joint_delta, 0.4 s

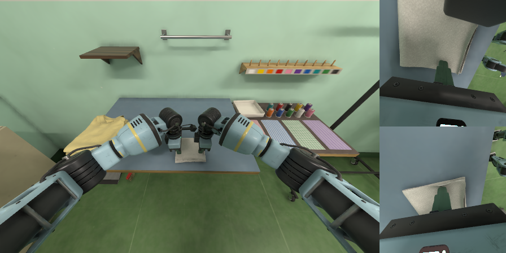R joints 88 14 -69 72 -116 90 142, 569 -54 15, 1 10 -99, -100 -1 -1, 0. L joints 87 13 -66 72 -118 92 142, 563 54 16, -1 -10 -100, -100 0 1, 0. Torso joints 420. Base. Head 0 43. Camera 189 0 533, 73 0 -68, 0 -100 0

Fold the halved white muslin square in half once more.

R482527498575496513543500 L479524497570498513541500 B500500500
